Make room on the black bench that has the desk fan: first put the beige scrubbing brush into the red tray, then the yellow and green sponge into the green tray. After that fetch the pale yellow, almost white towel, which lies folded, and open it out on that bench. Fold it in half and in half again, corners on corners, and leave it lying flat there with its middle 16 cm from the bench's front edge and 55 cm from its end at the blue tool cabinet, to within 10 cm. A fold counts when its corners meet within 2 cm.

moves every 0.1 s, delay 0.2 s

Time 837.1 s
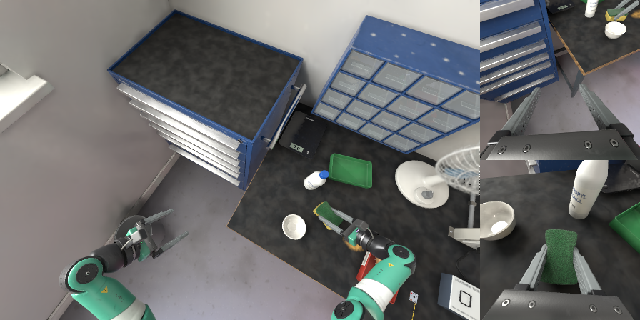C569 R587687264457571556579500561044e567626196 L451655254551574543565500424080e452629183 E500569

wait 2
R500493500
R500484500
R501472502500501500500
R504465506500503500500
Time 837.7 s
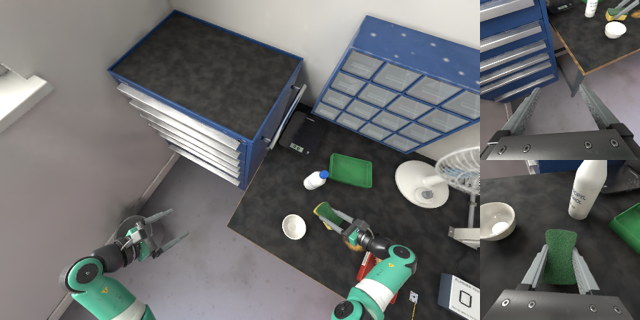C569 R587685264457571556579500561043e567627196 L451655254551574543565500424080e452629183 E500569

R511468514500507500500
R517477522500512500500
R523487530500516500500
R526495535501519500500
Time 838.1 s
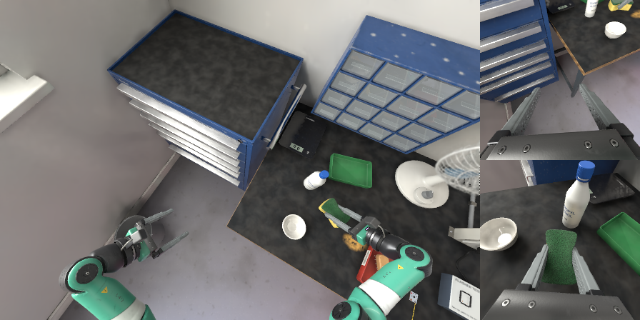C569 R590674268462571559584500555043e566627196 L451655254551574543565500424080e452629183 E500569

R528499536501521500500
R529500537501521500500
R529500536500521500500
R530500537500521500500
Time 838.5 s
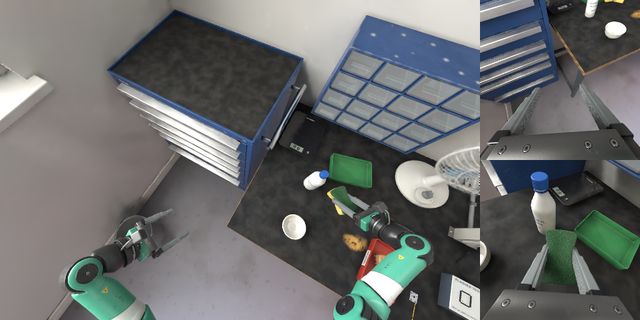C569 R600672281476571567594500533043e569625200 L451655254551574543565500424080e452629183 E500569

R530500536500521500500
R530501536500522500500
R530501535500522499500
R529500535500521499500
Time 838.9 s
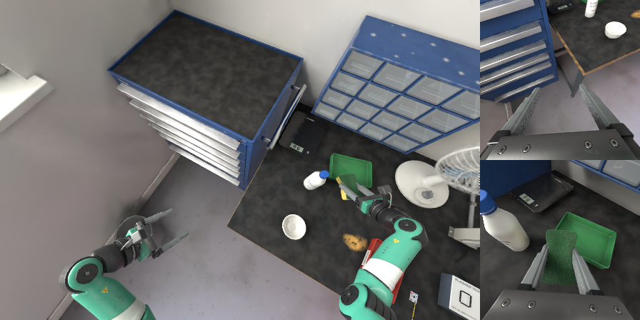C569 R610672294494571570600501508043e573622207 L451655254551574543565500424080e452629183 E500569

R528500534500520499500
R527500531500519499500
R522500525500516499500
R515500517500511500500
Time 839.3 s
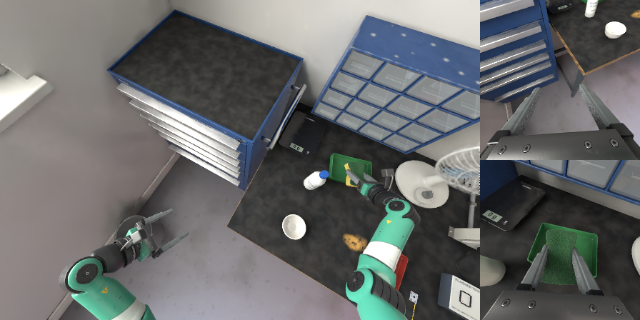C569 R620673306512571570599500483043e576617216 L451655254551574543565500424080e452629183 E500569

R508501509500506500500
hold
hold
hold
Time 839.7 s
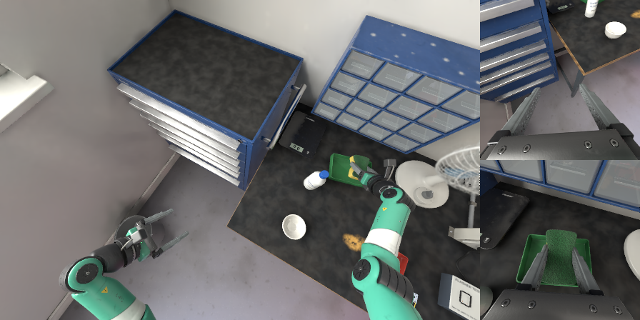C569 R624673311519571568596500473043e578614221 L451655254551574543565500424080e452629183 E500569

R500505500
R500510500501501500500
R499519501
R499525502502502499500
R499526502
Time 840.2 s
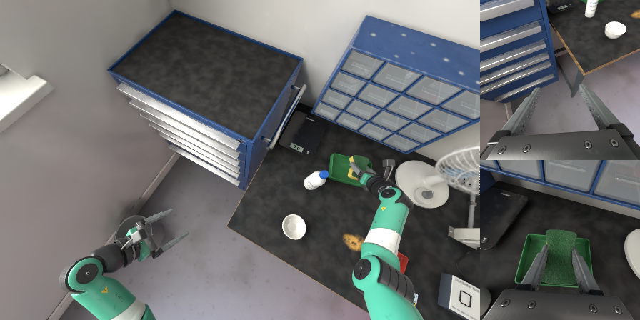C569 R624675311519570568596500473043e578614222 L451655254551574543565500424080e452629183 E500569

R500523501
R500517500
R500511499500500500529
hold
